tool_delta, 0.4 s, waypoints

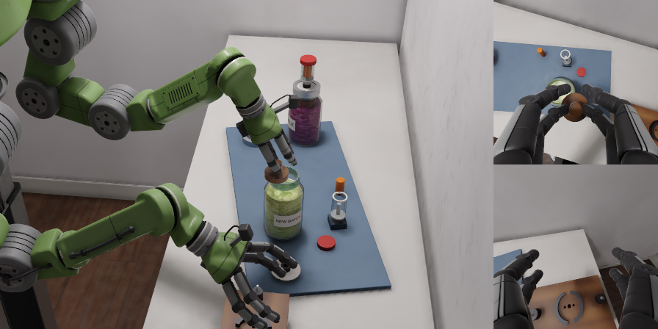R 51 908 801, 78 57 -24, -29 0 -96, 110, tips 18 -63 147, 18 63 147, -18 63 147, -18 -63 147. L 78 883 1158, 43 90 6, 16 -1 -99, 14, tips 18 15 147, 18 -15 146, -18 -16 146, -18 16 147. Base. Camera 1143, 0 61 79, 100 0 0

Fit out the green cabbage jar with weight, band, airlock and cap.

R500500500500500500501i500500500m500500500r500500500 L468461497502499498501t500500500i500500500m500506498r500492498 B500500500
